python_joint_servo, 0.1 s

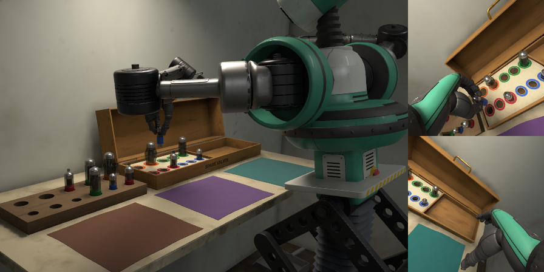R joints 12 111 6 127 87 -57 45, 459 -305 1039, 0 0 -100, 100 0 0, 96, tips 15 -12 123, 21 106 124, 4 106 125, -13 107 122, -28 104 102. L joints 92 45 -82 111 52 -82 70, 545 112 955, 0 0 -100, -100 -5 0, 11, tips 15 -33 124, 24 -59 125, 6 -60 125, -10 -43 56, -22 -42 51. Torso joints 225. Base. Camera -399 932 1209, 66 -72 -21, -73 -68 2
right.servo_j([0.209, 1.935, 0.109, 2.216, 1.521, -0.991, 0.789])
right.gripper.move(0.096)
right.move_thumb(0.015, -0.012, 0.123)
right.move_index(0.021, 0.106, 0.124)
right.move_middle(0.004, 0.106, 0.125)
right.move_ring(-0.013, 0.107, 0.122)
right.move_little(-0.028, 0.104, 0.102)
left.servo_j([1.607, 0.787, -1.425, 1.942, 0.915, -1.426, 1.214])
left.gripper.move(0.011)
left.move_thumb(0.015, -0.033, 0.124)
left.move_index(0.024, -0.059, 0.125)
left.move_middle(0.006, -0.060, 0.125)
left.move_ring(-0.010, -0.043, 0.056)
left.move_little(-0.022, -0.042, 0.051)
torso.move(0.225)
base.move(0.000, 0.000, 0.000)

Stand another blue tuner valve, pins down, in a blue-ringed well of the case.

right.servo_j([0.211, 1.933, 0.106, 2.216, 1.521, -0.991, 0.788])
left.servo_j([1.622, 0.615, -1.445, 1.856, 0.890, -1.472, 1.286])
left.gripper.move(0.000)
left.move_thumb(0.017, -0.045, 0.120)
left.move_index(0.022, -0.052, 0.123)
left.move_middle(0.005, -0.054, 0.122)
left.move_little(-0.021, -0.041, 0.051)
